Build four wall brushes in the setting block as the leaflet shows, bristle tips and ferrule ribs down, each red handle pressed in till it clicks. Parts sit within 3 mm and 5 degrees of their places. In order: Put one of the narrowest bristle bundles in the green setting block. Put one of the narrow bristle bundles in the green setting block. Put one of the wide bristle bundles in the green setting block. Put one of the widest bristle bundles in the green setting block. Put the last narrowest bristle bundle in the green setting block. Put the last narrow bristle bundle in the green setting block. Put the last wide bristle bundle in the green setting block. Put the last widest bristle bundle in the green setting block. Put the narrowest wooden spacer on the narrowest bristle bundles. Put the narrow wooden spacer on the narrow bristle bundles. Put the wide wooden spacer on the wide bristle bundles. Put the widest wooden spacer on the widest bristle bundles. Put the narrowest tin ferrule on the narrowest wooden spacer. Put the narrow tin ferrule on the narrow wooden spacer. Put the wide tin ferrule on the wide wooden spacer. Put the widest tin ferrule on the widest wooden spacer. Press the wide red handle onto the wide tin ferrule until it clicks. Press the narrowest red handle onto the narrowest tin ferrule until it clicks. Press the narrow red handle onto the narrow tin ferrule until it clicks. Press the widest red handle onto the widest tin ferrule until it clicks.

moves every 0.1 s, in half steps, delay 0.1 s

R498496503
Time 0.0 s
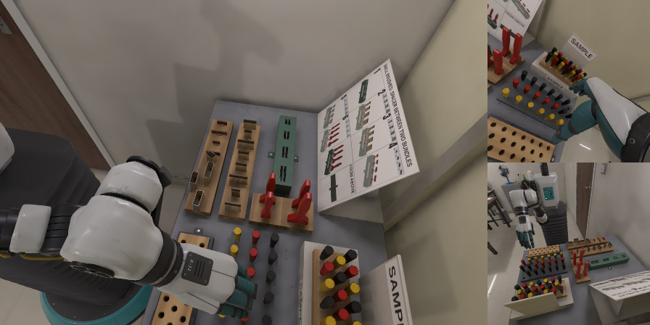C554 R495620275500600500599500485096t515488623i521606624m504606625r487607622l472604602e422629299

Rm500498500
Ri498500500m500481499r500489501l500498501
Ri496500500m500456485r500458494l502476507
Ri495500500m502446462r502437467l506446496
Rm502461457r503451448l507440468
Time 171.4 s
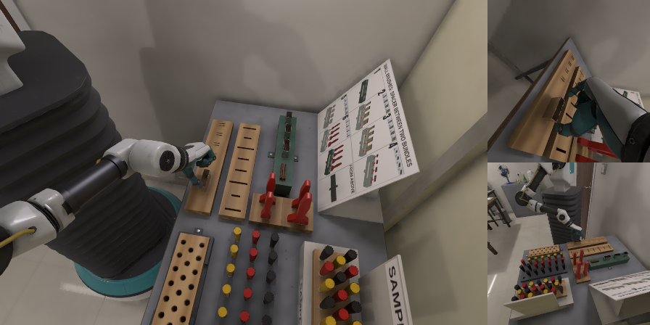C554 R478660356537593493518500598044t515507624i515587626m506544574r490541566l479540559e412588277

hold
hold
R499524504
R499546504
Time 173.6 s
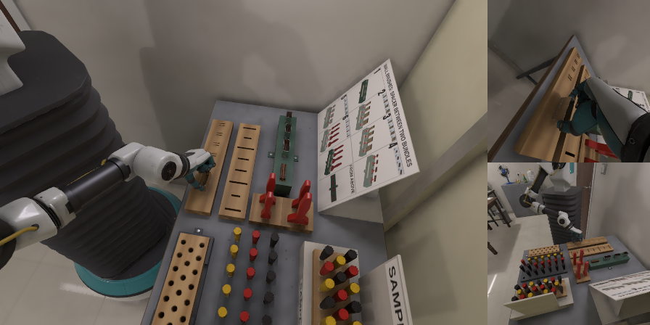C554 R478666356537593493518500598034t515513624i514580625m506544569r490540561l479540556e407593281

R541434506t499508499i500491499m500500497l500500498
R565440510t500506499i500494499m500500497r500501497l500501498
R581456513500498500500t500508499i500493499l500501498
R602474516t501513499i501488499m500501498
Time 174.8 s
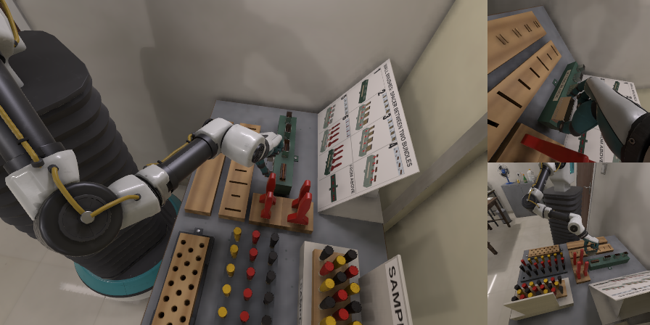C554 R527653361537593494516500599035t515512624i515580625m506545563r490543556l478542551e448588290

R541500506t501515499i502485498
R518498503t501514499i502486498
R506498502i501486498
Rt501516498i501485498
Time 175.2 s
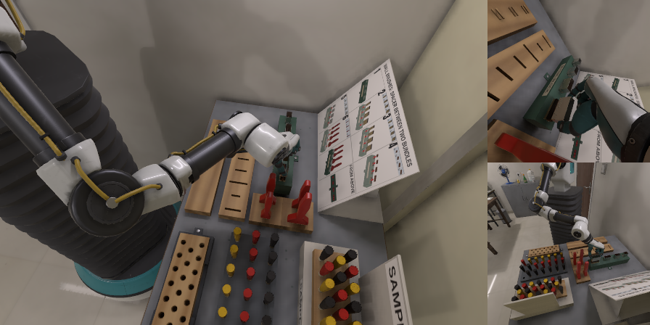C554 R537654363537593495515500599036t515512624i516579626m506545563r490543556l478542551e452592298

Rt501518498i501484498
hold
hold
Rt501517498
R497496500
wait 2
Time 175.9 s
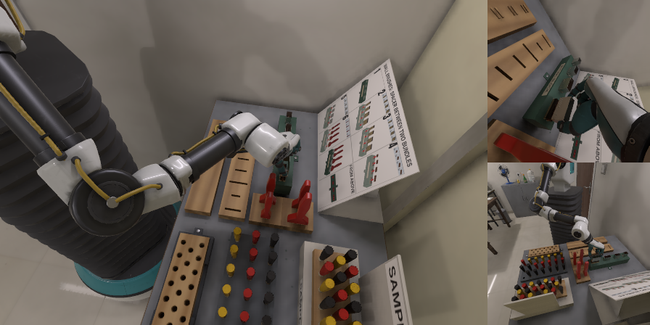C554 R537654363537593494515500599036t515512624i515580626m506545563r490543556l478542551e452592298

hold
R499504502500500497500
R498510503501502496500
R498510503
R498506503
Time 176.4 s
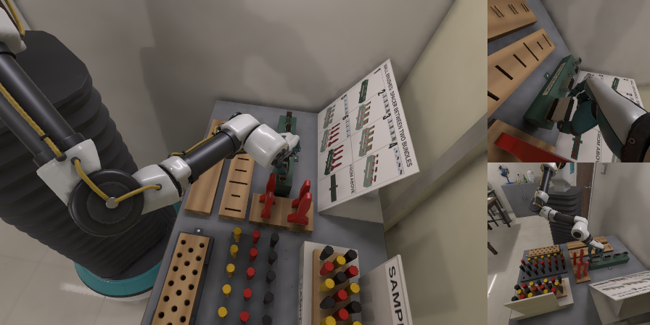C554 R537655363538592494515500599036t515512624i515580626m506545563r490543556l478542551e451593298

R499508502
R499510502
R499508502
Rt504516498
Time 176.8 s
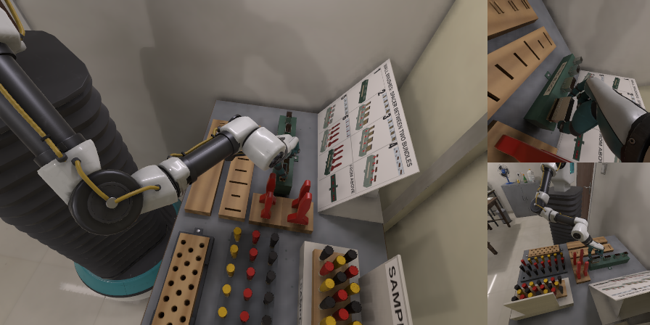C554 R537657363539592495516499599035t513512624i515580626m506545563r490543556l478542551e451594300

hold
hold
hold
R497504500
